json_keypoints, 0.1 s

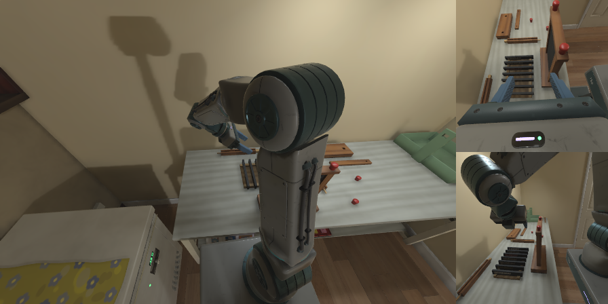R 453 0 381, 0 -75 -66, -100 0 0, 70. Base. Camera 6 139 799, 70 -10 -71, -14 -99 0
{"arm": {"points": [453.2, 90.0, 460.2, 497.9, -0.5, 381.3, 407.9, -0.4, 381.4]}, "base": [0.0, 0.0, 0.000]}

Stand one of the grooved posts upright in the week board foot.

{"arm": {"points": [451.9, 90.6, 460.9, 496.8, 0.1, 382.1, 406.8, 0.2, 382.1]}, "base": [29.0, -0.7, -0.055]}
